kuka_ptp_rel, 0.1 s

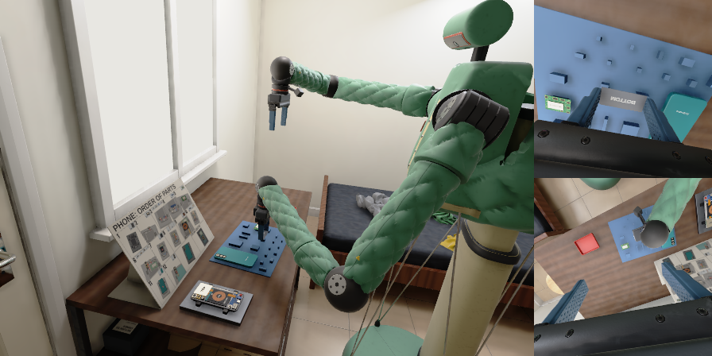R joints 93 22 -82 106 -86 98 -95, 681 81 504, 0 0 -100, 0 100 0, 110. L joints 23 30 -38 107 38 -104 49, 669 184 69, 0 0 -100, -11 99 0, 64. Torso joints 827. Camera 262 1160 720, 36 -86 -36, -91 -41 6

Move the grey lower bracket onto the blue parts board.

L: PTP_REL {A1 0.84, A2 -1.88, A3 -1.16, A4 -1.16, A5 -0.86, A6 -0.37, A7 0.32}
L: GRIP(47.5)
